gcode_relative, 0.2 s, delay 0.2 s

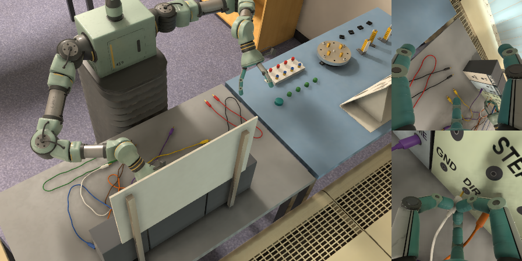R 628 -156 910, 69 29 -66, 37 -93 -2, 7, tips 0 -15 132, 7 4 129, -10 8 133. L 509 381 1099, 73 -9 -67, 67 -6 74, 142, tips 0 82 147, 71 -41 147, -71 -41 147. Base. Camera 1300 -538 2317, -49 37 -79, 57 82 3

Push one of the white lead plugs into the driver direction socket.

T1 G91 G1 X3.1 Y0.0 Z0.5 A-0.1 B-0.5 C-1.0 S0.0
T2 G91 G1 X-0.3 Y-0.2 Z0.2
